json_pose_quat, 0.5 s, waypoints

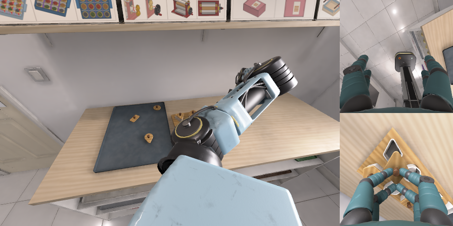R -106 -745 110, 0 0 -100, 20 98 0, 9, tips 19 -13 131, 19 13 131, -19 6 128, -19 -6 128. L 542 188 313, 0 0 -100, 0 -100 0, 112, tips 19 66 131, 19 -66 131, -19 -66 131, -19 66 131. Base. Head -70 42. Camera 76 -84 578, 25 -70 -67, -94 -34 0
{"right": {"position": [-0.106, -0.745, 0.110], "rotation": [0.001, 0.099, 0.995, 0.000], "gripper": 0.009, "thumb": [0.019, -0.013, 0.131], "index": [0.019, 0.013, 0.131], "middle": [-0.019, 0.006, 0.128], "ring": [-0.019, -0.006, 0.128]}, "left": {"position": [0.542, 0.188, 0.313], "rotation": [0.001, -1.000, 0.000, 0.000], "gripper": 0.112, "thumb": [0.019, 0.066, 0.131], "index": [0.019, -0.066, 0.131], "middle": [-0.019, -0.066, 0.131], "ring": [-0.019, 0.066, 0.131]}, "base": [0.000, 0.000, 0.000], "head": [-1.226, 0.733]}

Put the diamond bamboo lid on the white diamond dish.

{"right": {"position": [-0.103, -0.743, 0.113], "rotation": [-0.001, 0.099, 0.995, -0.002], "gripper": 0.000, "thumb": [0.019, -0.002, 0.127], "index": [0.019, -0.003, 0.124], "middle": [-0.019, -0.001, 0.125], "ring": [-0.019, 0.001, 0.125]}, "left": {"position": [0.546, 0.191, 0.311], "rotation": [0.000, -1.000, 0.000, 0.001]}, "base": [-0.016, -0.009, 0.000], "head": [-1.225, 0.733]}
